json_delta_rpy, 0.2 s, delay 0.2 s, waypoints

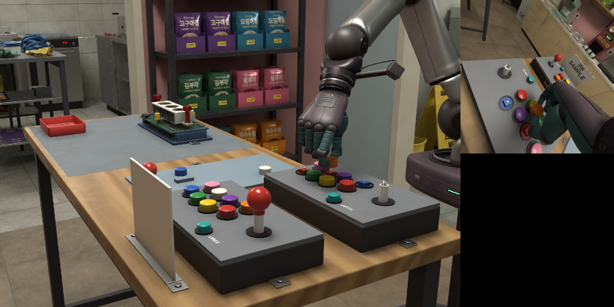R 523 141 74, 0 0 -100, 79 61 0, 13, tips 17 27 106, 17 66 108, 6 43 72, -10 41 64, -22 40 58. Camera 1038 922 363, -36 -89 -28, -92 38 -1

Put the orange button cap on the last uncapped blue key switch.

{"arm": {"position": {"x": -41.8, "y": 45.4, "z": -16.0}, "rotation": {"roll": 0.0, "pitch": 0.0, "yaw": 6.0}, "grip": 0.12, "thumb": {"thumb_x": 0.0, "thumb_y": 0.4, "thumb_z": -0.3}, "index": {"index_x": 0.0, "index_y": -1.2, "index_z": -0.6}, "middle": {"middle_x": 0.0, "middle_y": 0.1, "middle_z": -0.1}, "ring": {"ring_x": 0.0, "ring_y": 0.0, "ring_z": 0.3}, "little": {"little_x": 1.0, "little_y": 0.0, "little_z": 1.0}}}
